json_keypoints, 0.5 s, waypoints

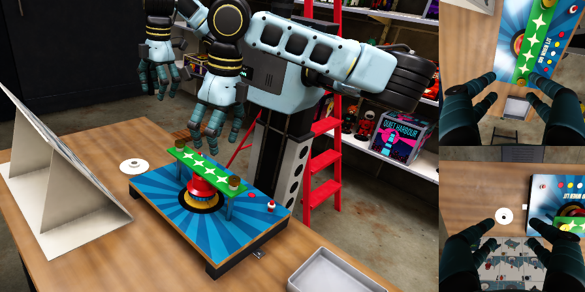R 414 -91 249, -1 -1 -100, -4 100 -1, 51, tips 19 -34 131, 19 34 131, -19 34 131, -19 -34 131. L 478 209 255, 1 0 -100, -97 -23 -1, 48, tips 19 32 131, 19 -32 131, -19 -32 131, -19 32 131. Base. Camera 850 576 534, -63 -60 -49, -73 68 10
{"right": {"points": [414.8, -90.1, 368.7, 414.9, -126.8, 249.0, 412.1, -55.4, 248.5], "thumb": [18.6, -33.7, 130.7], "index": [18.6, 34.0, 131.0], "middle": [-18.6, 34.0, 131.0], "ring": [-18.6, -33.7, 131.0]}, "left": {"points": [477.4, 209.3, 375.4, 445.4, 201.2, 255.2, 511.2, 217.1, 255.6], "thumb": [18.6, 32.3, 130.7], "index": [18.6, -31.6, 130.6], "middle": [-18.6, -31.6, 130.6], "ring": [-18.6, 31.7, 130.6]}, "base": [0.0, 0.0, 0.000]}

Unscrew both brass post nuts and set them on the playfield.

{"right": {"points": [453.7, 29.4, 335.7, 456.4, -8.4, 215.6, 451.2, 67.6, 215.8], "thumb": [18.6, -36.5, 131.2], "index": [18.6, 35.4, 131.3], "middle": [-18.6, 35.5, 131.3], "ring": [-18.6, -36.2, 130.3]}, "left": {"points": [446.1, 262.9, 327.9, 409.2, 273.2, 207.9, 483.2, 252.9, 207.9], "thumb": [18.6, 36.5, 131.0], "index": [18.6, -36.9, 131.1], "middle": [-18.6, -36.9, 131.1], "ring": [-18.6, 35.9, 130.9]}, "base": [-0.1, 0.2, 0.000]}
